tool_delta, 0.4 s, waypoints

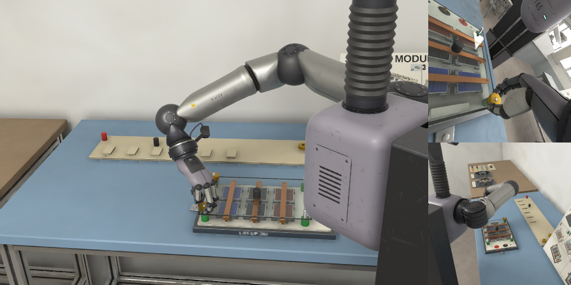R -51 635 958, 1 100 -1, 55 -1 -83, 19, tips 12 23 104, 20 54 105, 5 55 105, -8 37 47. Base. Camera 694, -2 45 89, 100 5 0

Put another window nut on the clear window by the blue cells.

R500501501499498625486t503521493i499491497m500490496r500500500 B500500500
